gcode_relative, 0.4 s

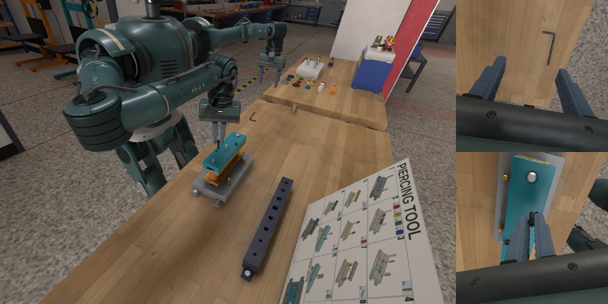R 359 -132 174, 0 0 -100, -89 -45 0, 9. L 338 346 205, 0 1 -100, -100 -1 0, 65. Base. Camera 626 -613 549, -35 72 -61, 88 47 6

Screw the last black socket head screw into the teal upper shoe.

T1 G91 G1 X-7.9 Y5.2 Z-3.5 A0.4 B0.4 C2.9 S0.2
T2 G91 G1 X0.0 Y0.0 Z0.0 A0.0 B0.0 C0.0 S64.6
